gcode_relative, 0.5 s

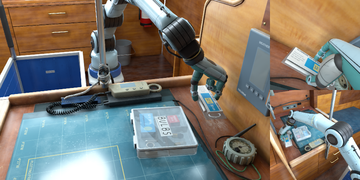R 530 -769 85, 0 0 -100, 99 -14 0, 36, tips 18 19 148, 18 91 149, 7 54 75, -12 51 67, -26 50 61. Camera 132 -1438 550, 18 84 -51, 98 -21 0

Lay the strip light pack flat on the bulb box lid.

G91 G1 X-39.8 Y-16.0 Z3.2 A-0.1 B-0.1 C-20.1 S20.7
